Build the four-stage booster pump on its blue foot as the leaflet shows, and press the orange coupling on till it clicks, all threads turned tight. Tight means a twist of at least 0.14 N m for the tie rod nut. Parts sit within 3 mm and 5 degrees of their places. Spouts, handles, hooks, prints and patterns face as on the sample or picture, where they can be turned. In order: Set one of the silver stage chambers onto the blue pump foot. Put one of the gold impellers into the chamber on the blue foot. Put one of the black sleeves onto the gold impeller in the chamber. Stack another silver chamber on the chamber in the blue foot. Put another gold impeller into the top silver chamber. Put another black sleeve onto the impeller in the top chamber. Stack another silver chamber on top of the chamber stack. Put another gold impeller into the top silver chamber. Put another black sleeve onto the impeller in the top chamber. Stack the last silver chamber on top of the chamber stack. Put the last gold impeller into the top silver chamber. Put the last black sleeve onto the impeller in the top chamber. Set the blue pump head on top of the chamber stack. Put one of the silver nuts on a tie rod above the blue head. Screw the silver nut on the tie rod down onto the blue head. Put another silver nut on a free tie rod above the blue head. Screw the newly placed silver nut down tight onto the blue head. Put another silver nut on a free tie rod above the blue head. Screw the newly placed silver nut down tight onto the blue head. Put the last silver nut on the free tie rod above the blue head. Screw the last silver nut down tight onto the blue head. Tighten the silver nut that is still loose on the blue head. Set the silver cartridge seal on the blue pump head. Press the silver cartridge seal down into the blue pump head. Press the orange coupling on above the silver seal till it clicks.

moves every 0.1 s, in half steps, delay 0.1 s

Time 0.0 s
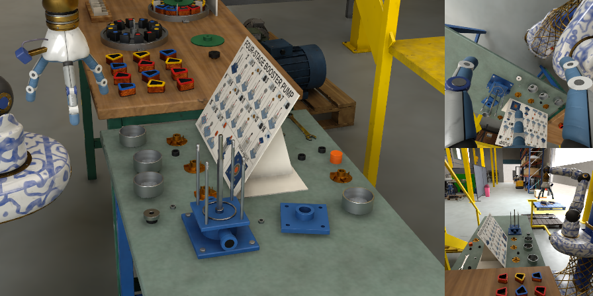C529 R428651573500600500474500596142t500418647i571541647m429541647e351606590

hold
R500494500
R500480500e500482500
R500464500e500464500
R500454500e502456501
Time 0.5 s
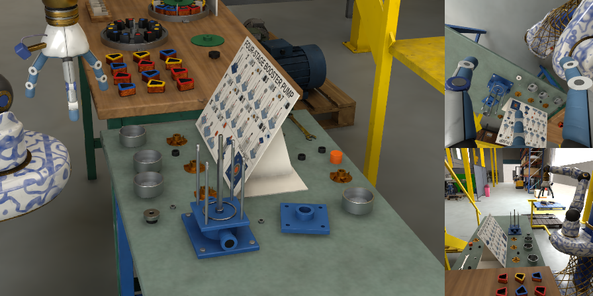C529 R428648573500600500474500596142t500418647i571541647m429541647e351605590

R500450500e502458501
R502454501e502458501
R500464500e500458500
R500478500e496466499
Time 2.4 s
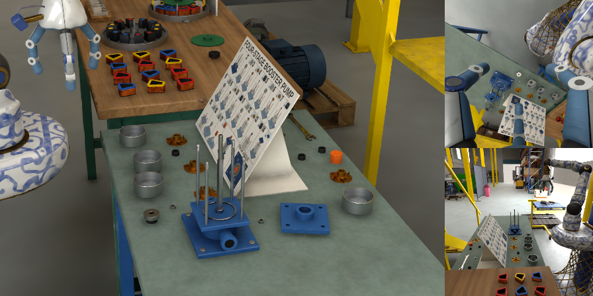C529 R428636573500600500474500596102t500438647i549529647m451529647e351591590

Rt500508500i490494500m510494500
Rt500508500i490494500m510494500
Rt500508500i489494500m511494500
Rt500508500i489494500m511494500
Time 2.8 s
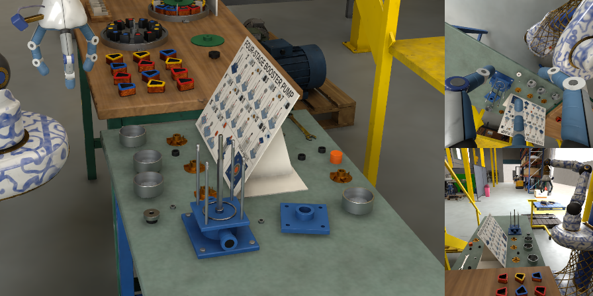C529 R428636573500600500474500596077t500448647i538522647m462522647e351591590

Rt500511499i489494499m511494499
Rt500512499i489493499m511493499
Rt500512500i489494500m511494500
Rt500512500i490494500m510494500
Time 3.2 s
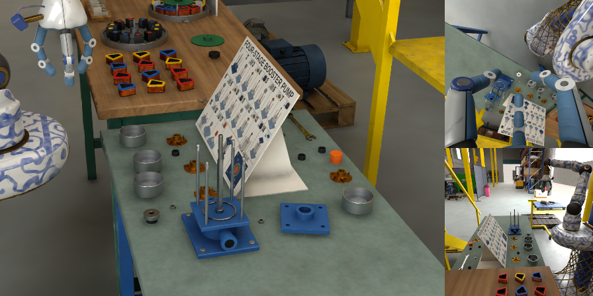C529 R428636573500600500474500596050t500460646i525515647m475515647e351591590

Rt500511500i496498500m504498500
Rt500512500i496498500m504498500
Rt500506499i496497498m504497498
Rt500514494i479488488m521488488
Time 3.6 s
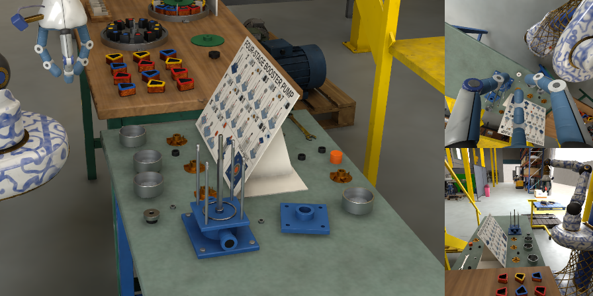C529 R428636573500600500474500596028t500475647i517510647m483510647e351591590

Rt500503500i499500500m501500500
Rt500501502
Rt500497503i507505504m493505504
Rt500500501i505503502m495503502
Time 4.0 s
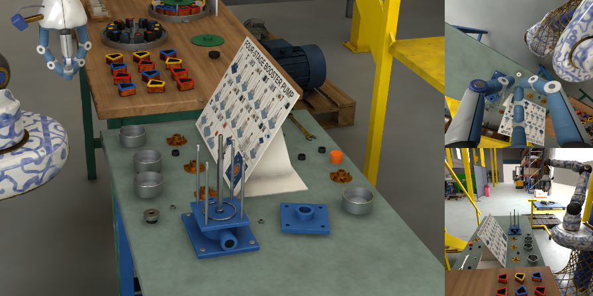C529 R428636573500600500474500596013t500482646i511506645m489506645e351591590

Ri502501501m498501501
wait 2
R499498502
R504488508498506499500
R508472520492514499500
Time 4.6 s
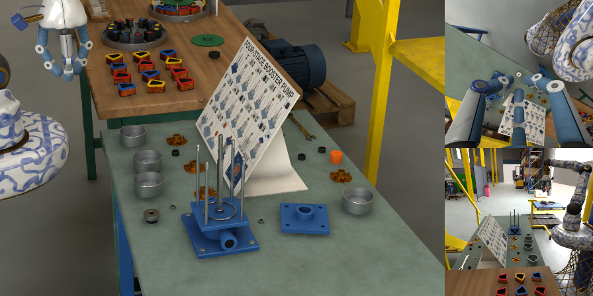C529 R428636573500600500474500596020t500482646i515509647m485509647e351591590

R515456535486524497500
R523444553482534496500
R533442574481542495500
R547450594478548496500e546458595
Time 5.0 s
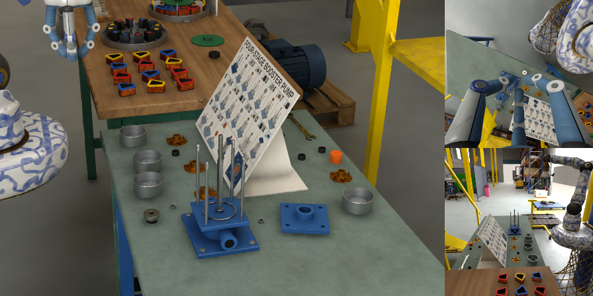C529 R431626580502599490491510599020t500482646i515509647m485509647e353585600

R559466608478552496500e565462609
R571490621479554499500e581474606
R579522624481554500500e596486599
R581552623484552503500
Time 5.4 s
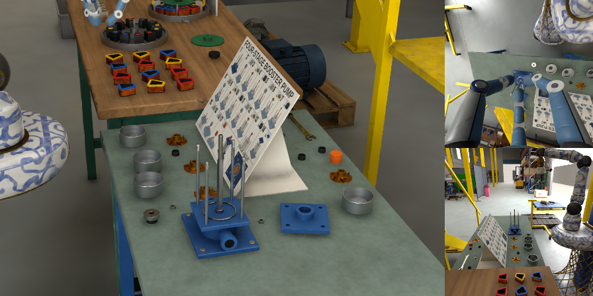C529 R444619603497596473529527592020t500482646i515509647m485509647e367578622

R577578615489552507500e616514574
R569596604493550508500e616524557
R555606588494548511500e610532538
R541604574496544511500e598538523
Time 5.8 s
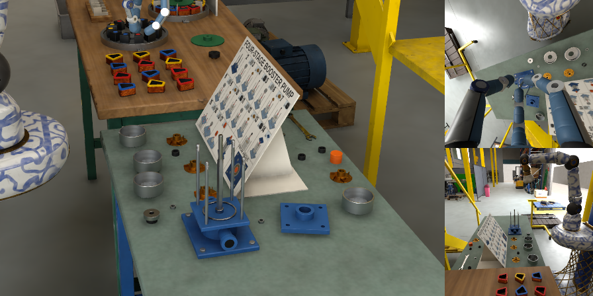C529 R460635629480592467560538570020t500482646i515509647m485509647e392580639

R529596561500538511500e583538511
R517578547501532509500e565532502
R509556533502524507500e547526498
R506534519502514505500e529516498
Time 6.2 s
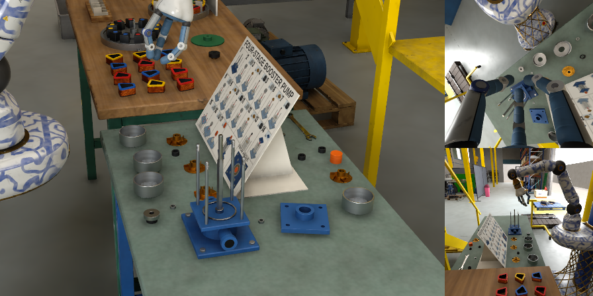C529 R467655643463589473574546549020t500482646i515509647m485509647e411588643

R502514507501506503500
R499502502
hold
hold
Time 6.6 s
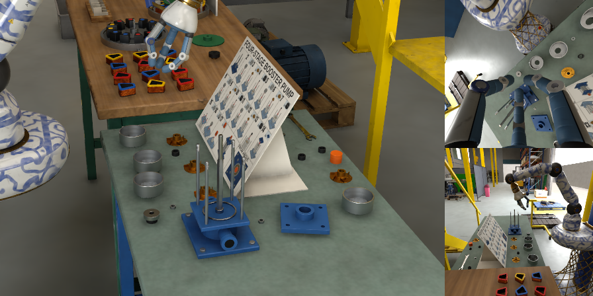C529 R467660646459588476576548544020t500482646i515509647m485509647e415591643

R501516498
R500536500
R500562500
R498584499
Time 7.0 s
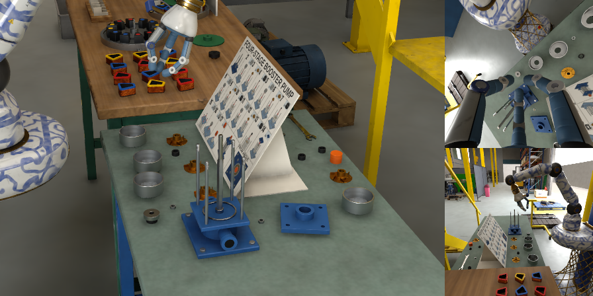C529 R467664646459588476576547544020t500482646i515509647m485509647e416591643

R500600500
R500606500
R500608500
R500608500
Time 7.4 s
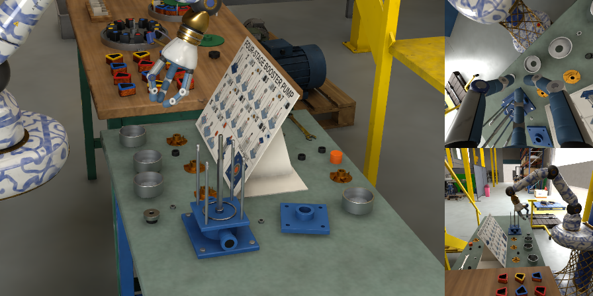C529 R467685646459588476576548544020t500482646i515509647m485509647e421596645

R500608500
R500604500
R498592499
R498576499
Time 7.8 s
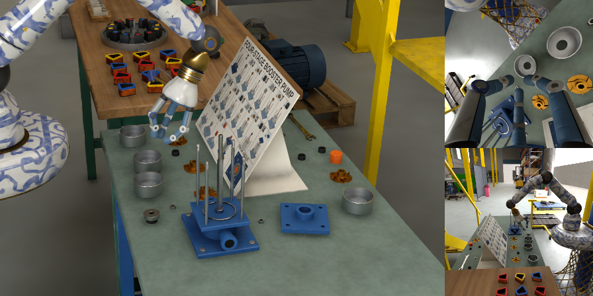C529 R467709646459588476576548544020t500482646i515509647m485509647e431604647

R500552500
R500532500
R500516500
R500504500
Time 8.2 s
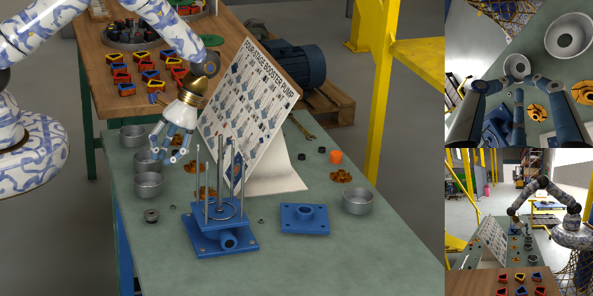C529 R467722646459588476576548544020t500482646i515509647m485509647e436611648

hold
hold
hold
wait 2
R502510501
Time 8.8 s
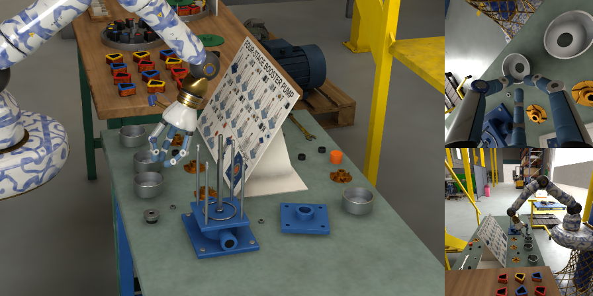C529 R467723646459588476576547544020t500482646i515509647m485509647e436611648

R504522501
R504536501
R504544501
R504542501
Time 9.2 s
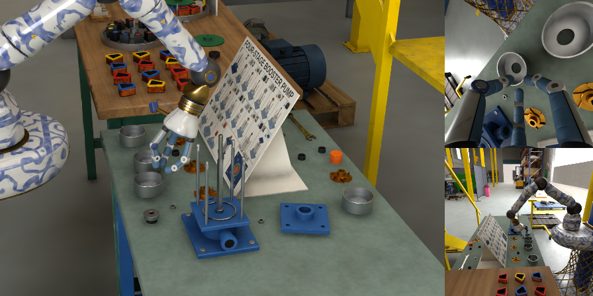C529 R468729646459588476576547544020t500482646i515509647m485509647e438614649

R502534501
R500526500
R500520500
R500510500
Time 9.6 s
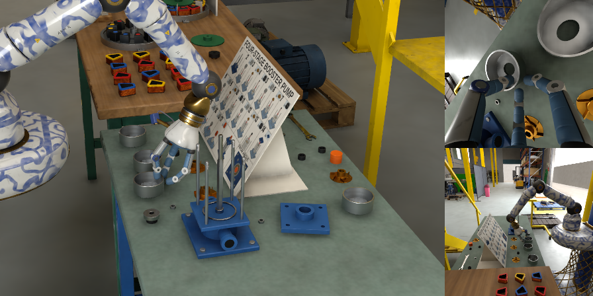C529 R468736646459588476576547544020t500482646i515509647m485509647e441619650

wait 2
R500500500
Rt500503500i498498500m502498500
Rt500505500i496497500m504497500
Rt500505500i495497500m505497500
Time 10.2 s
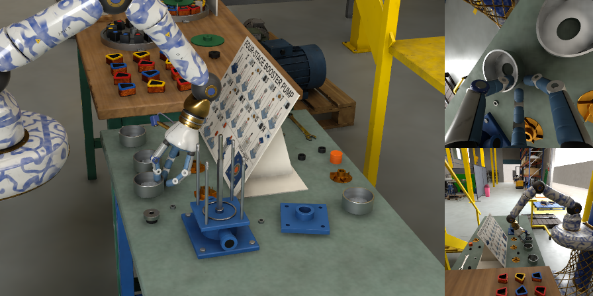C529 R468737646459588476576547544019t500483647i515509647m485509647e442620650

Rt500505500i495497500m505497500
Rt500499500i495497500m505497500
Rt500499500i495497500m505497500
Rt500503498i497499498m503499498
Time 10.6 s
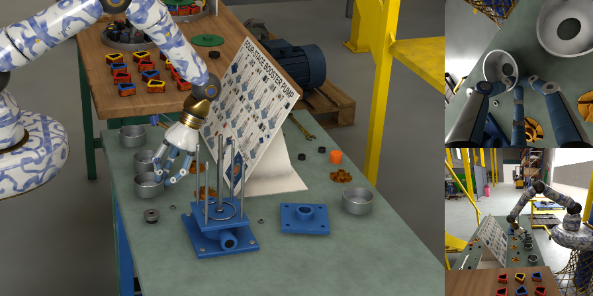C529 R468737646459588476576547544008t500486647i510506647m490506647e442620650

Rt500509497i493496495m507496495
Rt500513495i489494492m511493492
Rt500513494i488492492m511492492
R500498500t500509495i493494495m506495496
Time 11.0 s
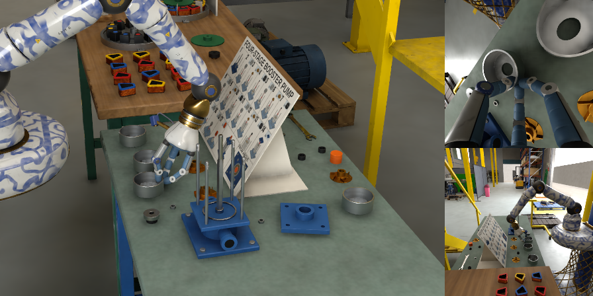C529 R468737646459588476576547545003t500487647i506505645m494505645e442620650

R500486500i493495496
R501468498t500509496m506495496
R505442493503494499500t500511495i492494495m507494495
R509422486503486499500t500512494i491493494m509493494
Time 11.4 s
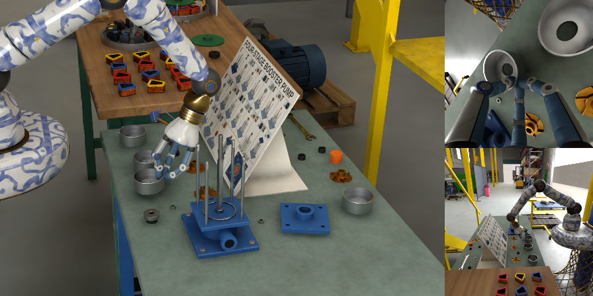C529 R469732646460589476576546545003t500487647i506505645m494505645e440618649

R517416476503478497500t500513493i489492493m510493493
R524418468505472498500
R526418465503468497500t500512494
R524418464503466497500
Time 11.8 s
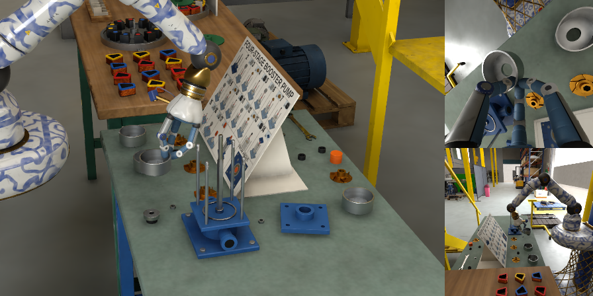C529 R473714640467591473568542560002t500488647i506505645m494505645e433607645

R523420466503466497500
R525420466501466496500
R526420465499466497500
R526418465499466497500
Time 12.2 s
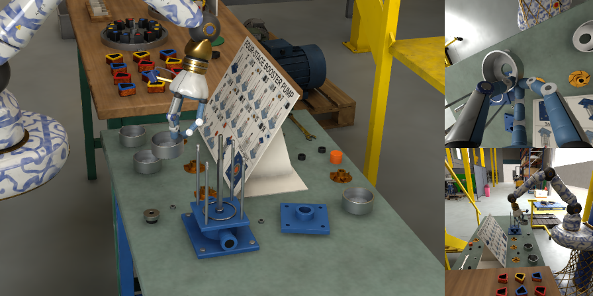C529 R479697632478592468551539577002t500488647i506505645m494505645e425598641

R525418466498466499500
R525420466498466499500
R526424465496466499500
R526430465496466499500
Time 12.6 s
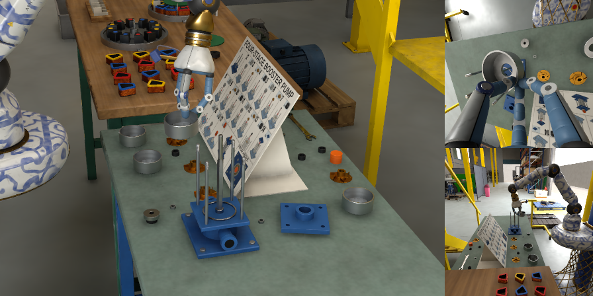C529 R485679625489592463530538587002t500488647i506505645m494505645e418592637

R525442466494468500500
R525452466494468500500
R525466466494466500500
R524478464492466499500
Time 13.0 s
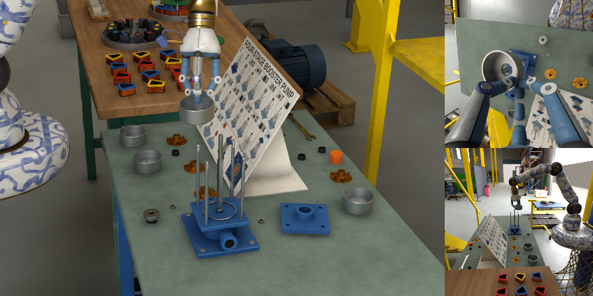C529 R491667617499591459507541591002t500488647i506505645m494505645e414589635

R523488466491468501500
R522496468491470501500
R521500471492472499500
R516502478492478499500
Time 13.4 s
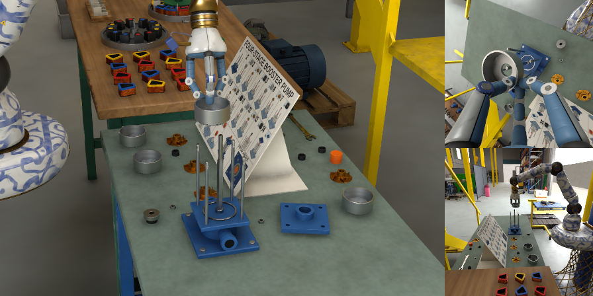C529 R496666609508589455485546588002t500488647i506505645m494505645e413588632

R509510486494486500500
R505516493
R501510498498498499500
hold
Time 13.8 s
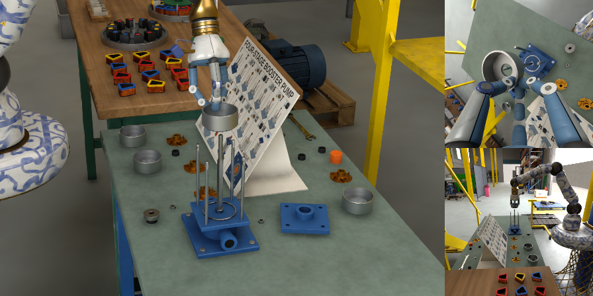C529 R498668606512587453477549584002t500488647i506505645m494505645e413589632

R497498501
hold
hold
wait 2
R503506499501502503500
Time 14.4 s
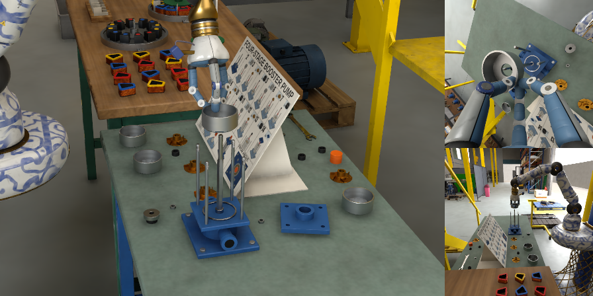C529 R498668606513587453477549584002t500488647i506505645m494505645e413589632

R505518498505502504500
R508536496507502505500
R505552498505502504500
R503570499504502501500
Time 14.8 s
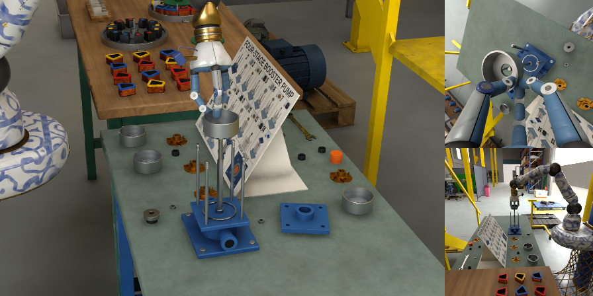C529 R499673606510589456477545586002t500488647i506505645m494505645e416591631

R500580500
R498582499502500501500
R498582499504500501500
R498584499
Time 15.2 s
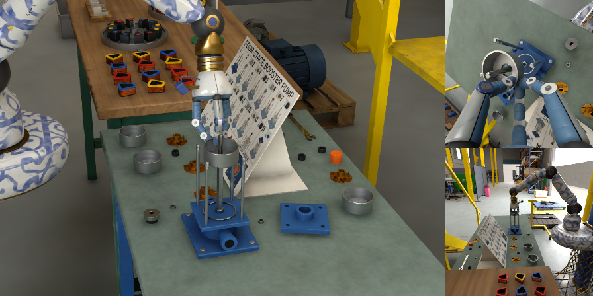C529 R500691606508590458477543587002t500488647i506505645m494505645e423595630

R498580499503500499500
R497574501
R500562500503500499500
R500544500
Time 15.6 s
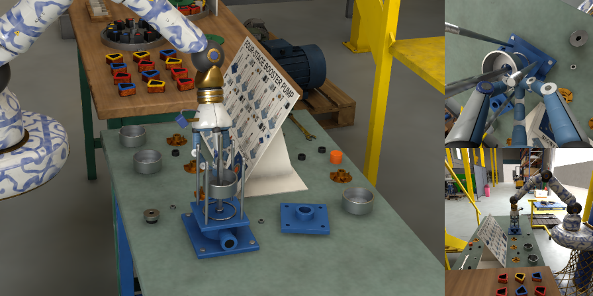C529 R499709605508591460477540589002t500488647i506505645m494505645e430602630

R500528500
Rt500511494
hold
R498498499
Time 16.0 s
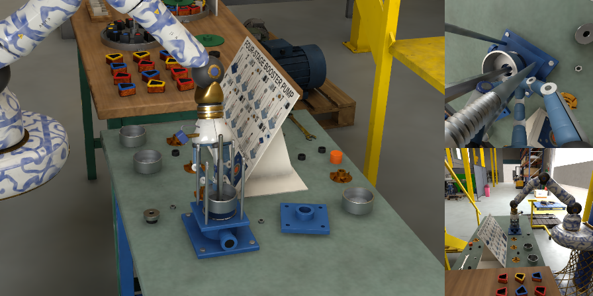C529 R500716605508592461477540589002t500488647i506505645m494505645e433605630

hold
hold
hold
hold
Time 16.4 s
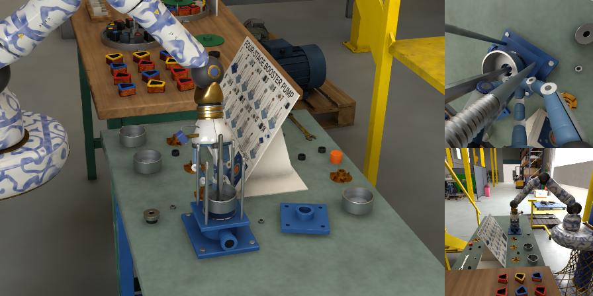C529 R499717605508592461477540589002t500488647i506505645m494505645e433605630

R499504502
R499512504499498502500
R499514504
R500510500
R501504498
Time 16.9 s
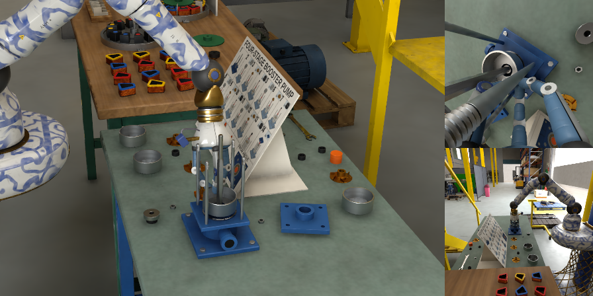C529 R499719606507592461476539589002t500488647i506505645m494505645e434607630

R501502496
R501502496496500499500
R501502498
R499504502492500497500
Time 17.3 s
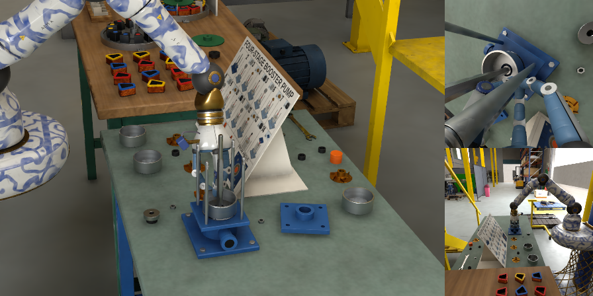C529 R500720605507592461476540588002t500488647i506505645m494505645e435608630

R499508504491500497500t500508496i492494495m508494495
R499506504t500503499i497498499m503498499
Rt500499500i500501500m500501500
Ri501501500m499502500
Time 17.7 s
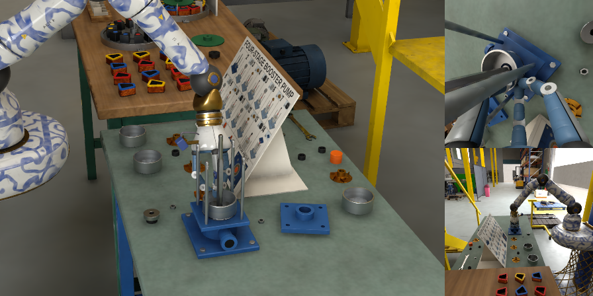C529 R499721606509590457477544587002t500487647i506504645m494504645e436608633

Rt500498500i502502500m498502500
Ri502502500m498502500
Rt500498500
Rt500499499i503501500m498501500
Rt500500499i503501500m497500500
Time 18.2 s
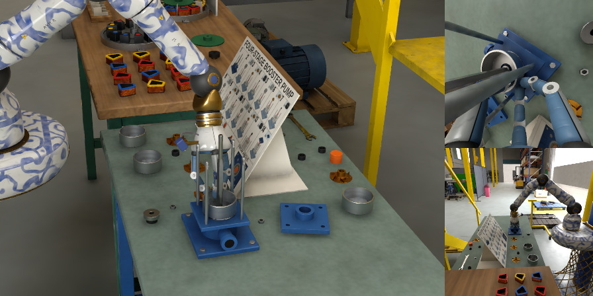C529 R499722606509590456477544586009t500484647i509507646m491507645e436608634

Ri503501501m497500501
Rm497500501
Ri502500501
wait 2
R500484500
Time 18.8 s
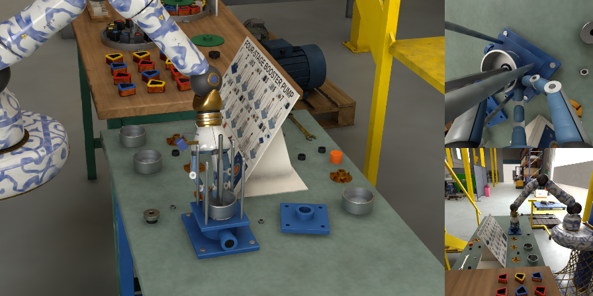C529 R499722606509590456477544586013t500485646i513507647m488507646e436608634

R500466500
R500442500
R500420500
R500404500
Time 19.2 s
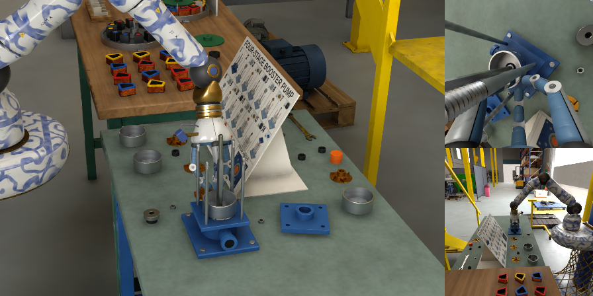C529 R499714606509590456477544586014t500485646i513507647m488507646e432604633

R500396500
R501394498
R499398502
R498418516506506500500
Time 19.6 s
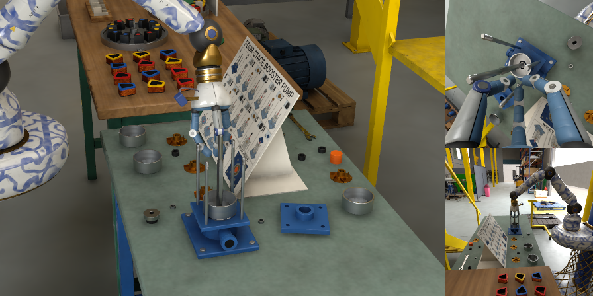C529 R499692606509590457477544587014t500485646i513507647m488507646e423595631

R497446533515510499500t500497500i503502500m497502501
R494506545522514499500t500492500i508505500m492505501
R492560552523516500500t500492500
R493586555525516501500m494503500
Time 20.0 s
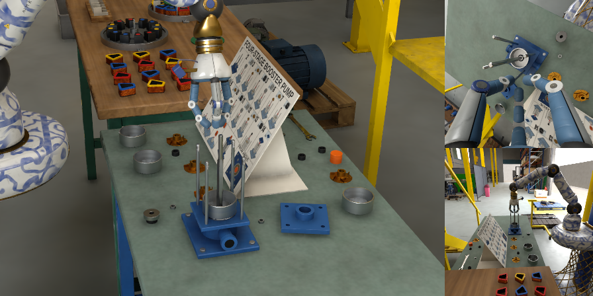C529 R498682612507593465483536592020t500482646i515509647m485509647e419592631

R493590555525516501500
R492588552525518501500
R492588552525518501500
R492588552525516503500
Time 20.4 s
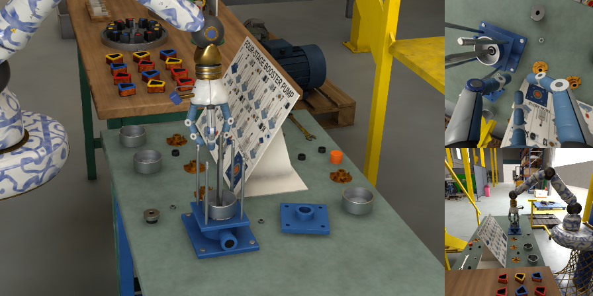C529 R497701625503598482495518598032t500476646i521512647m479512647e425597630

R492584550522514504500
R495576538516512502500
R497566520511508500500
R497548508
